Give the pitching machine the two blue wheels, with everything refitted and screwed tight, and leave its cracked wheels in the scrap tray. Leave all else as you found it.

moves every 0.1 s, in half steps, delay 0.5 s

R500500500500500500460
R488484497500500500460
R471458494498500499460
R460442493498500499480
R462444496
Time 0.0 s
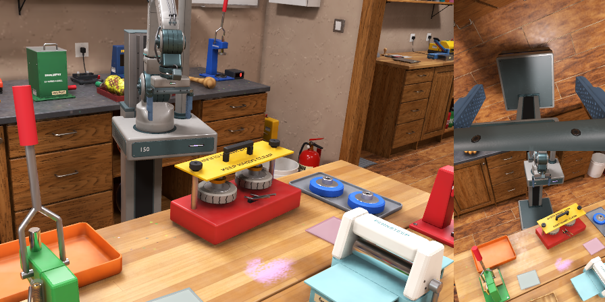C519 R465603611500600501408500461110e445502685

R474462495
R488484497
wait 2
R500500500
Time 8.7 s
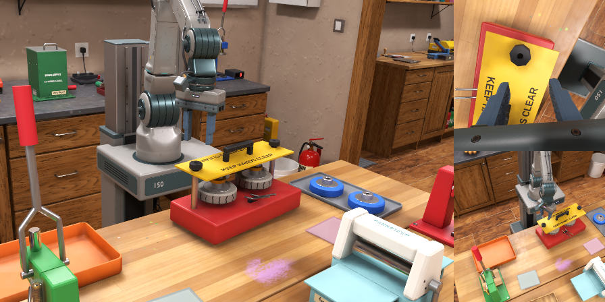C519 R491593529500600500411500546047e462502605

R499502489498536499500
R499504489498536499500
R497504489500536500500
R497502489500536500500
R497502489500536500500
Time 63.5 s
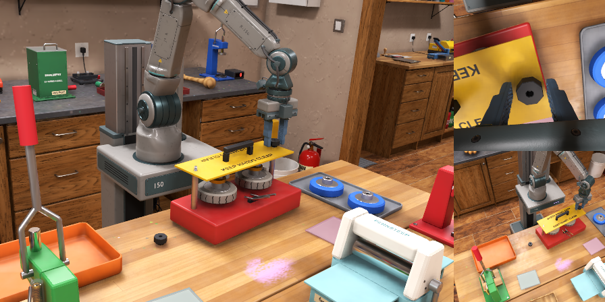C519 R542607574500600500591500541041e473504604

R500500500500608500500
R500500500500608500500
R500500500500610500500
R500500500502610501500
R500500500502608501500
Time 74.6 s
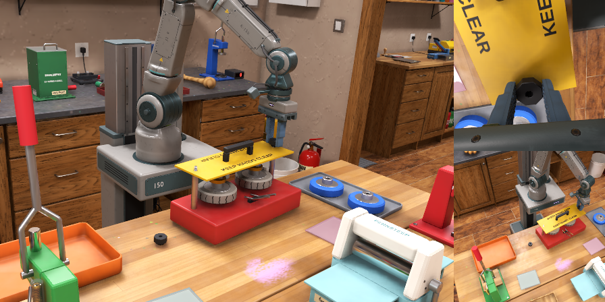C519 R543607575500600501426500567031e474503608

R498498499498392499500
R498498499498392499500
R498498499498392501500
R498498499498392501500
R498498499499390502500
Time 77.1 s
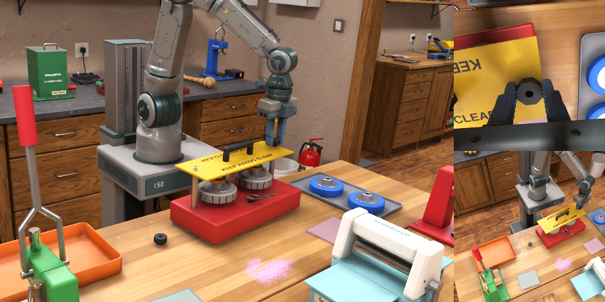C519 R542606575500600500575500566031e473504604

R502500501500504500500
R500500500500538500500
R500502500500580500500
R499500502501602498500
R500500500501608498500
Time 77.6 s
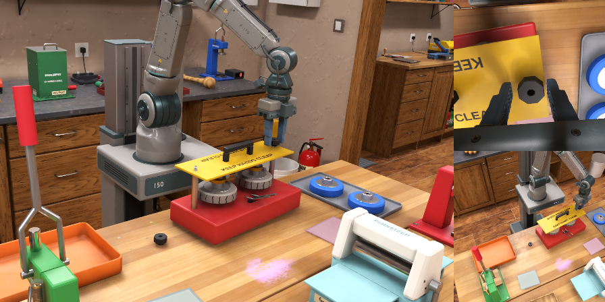C519 R542606574500600500575500566042e472504604

R498500499500610500500
R500500500502610501500
R500500500502608501500
R500500500500608500500
R500500500500608500500
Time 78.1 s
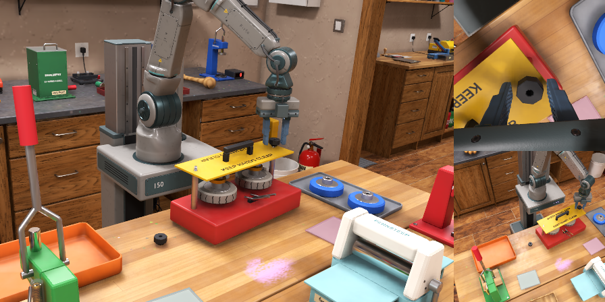C519 R542606575501600500600499502042e473503605

R500500500500608500500
R498500499502608501500
R500500500502608499500
R500498500501610498500
R500498500500610500500
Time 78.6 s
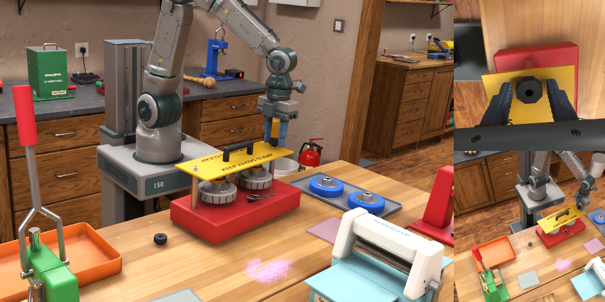C519 R542606575500600500553500415042e473503606

R500500500502608501500
R500502500502608501500
R500500500500608500500
R500500500500608500500
R500500500501608498500
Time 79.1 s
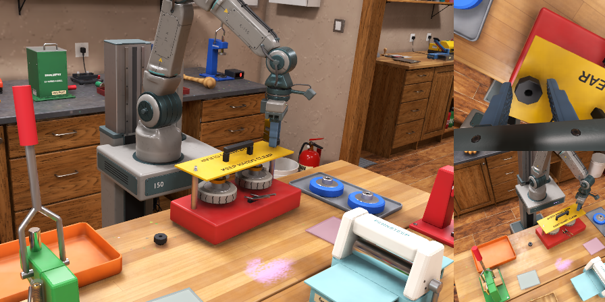C519 R542606575500600500455500411042e473503607

R500500500501610498500
R500498500502610501500
R500500500502608501500
R500500500500608500500
R498500499501608498500
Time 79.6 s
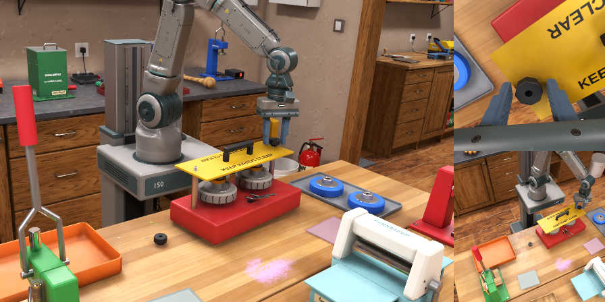C519 R543606575500600500400500491042e474503607

R498500499501608498500
R500500500500606500500
R502500501500588500500
R500500500500562500500
R498500499500534500500
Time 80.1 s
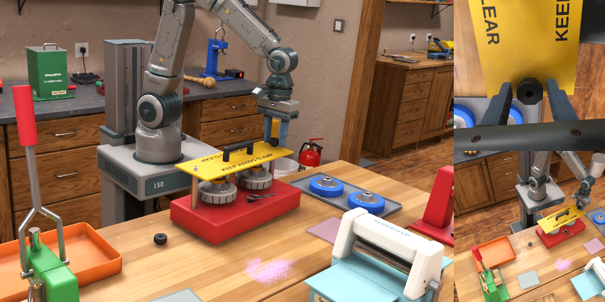C519 R542606575500600500441500581042e474503608

hold
hold
R500500500500500500460
hold
hold
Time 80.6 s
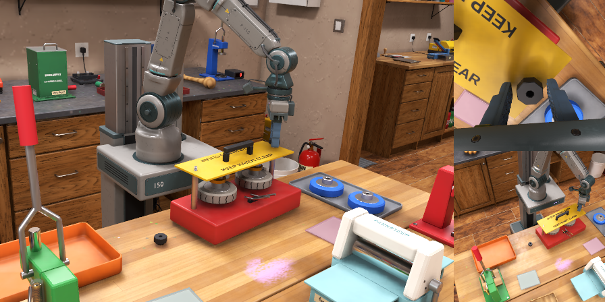C519 R542606575500600500506500600042e474503609

hold
R501500498500496500500
R501500498500464500500
R501498498500422500500
R501498498500400500500
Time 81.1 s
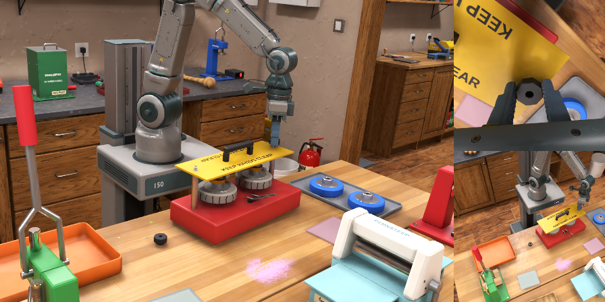C519 R542606575500600500507500600031e474503609

R500498500500394500500
R500498500498392499500
R500498500498394499500
R500498500498394499500
R500498500498394499500
R498498499498394499500
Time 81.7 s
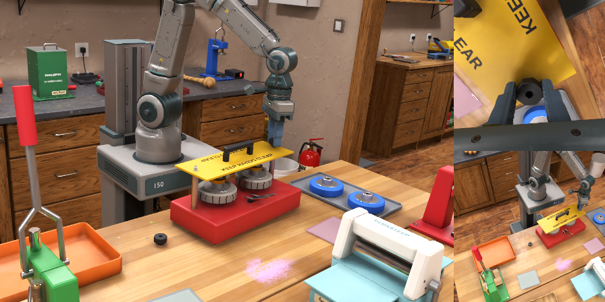C519 R542606575500600500452500587031e474503608

R498498499498394499500
R498498499498394499500
R498498499498394499500
R498496499498394499500
R498496499498394499500
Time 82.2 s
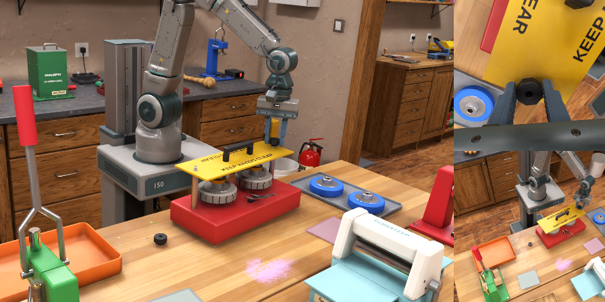C519 R543606575500600501400500506031e474503607

R496496499498394499500
R496496499498394499500
R496496499498394499500
R496496499498394499500
R496496499498394499500
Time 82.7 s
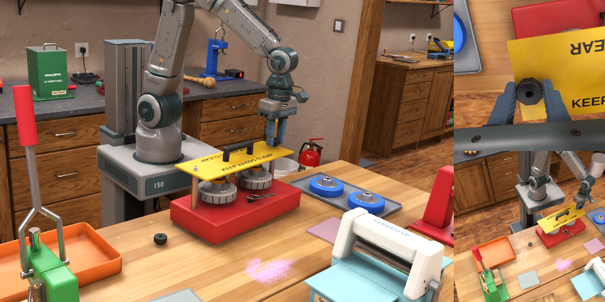C519 R543606575500600501441501420031e474503607

R496496499498394499500
R497496497498394499500
R497496497498394499500
R497496497496394499500
R497496497496394499500
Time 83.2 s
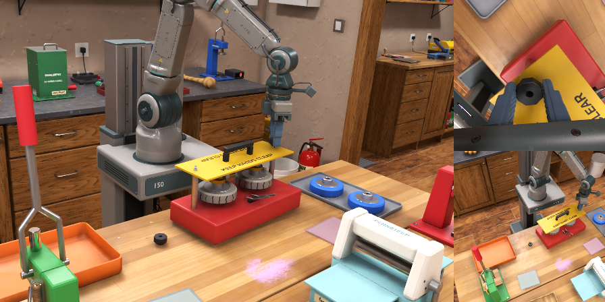C519 R543606575500600501536501407031e473503606

R499496498498396499500
R499498498500396500500
R499500498500414500500
R499500498498440499500
R499500498498468499500
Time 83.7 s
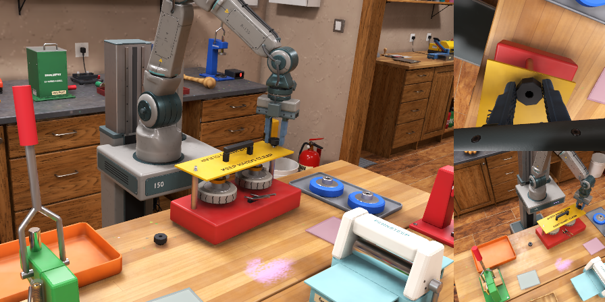C519 R543606575500600500598500479031e473503606

R499500498500488500500
hold
hold
R501478498498508499500
R503458497498518499500
